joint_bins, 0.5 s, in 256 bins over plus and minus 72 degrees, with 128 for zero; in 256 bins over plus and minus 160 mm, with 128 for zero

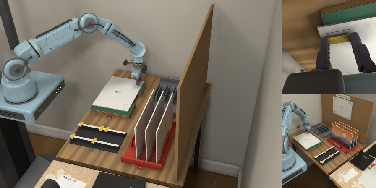R joints -52 70 -16 68 7 52 17, 524 445 52, 1 0 -100, 1 -100 0, 33. Torso joints 581. Base. Camera 1095 -1105 1181, -28 75 -60, 95 32 -4

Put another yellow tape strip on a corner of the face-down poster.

128 129 128 127 128 128 129 170 128 128 128 128
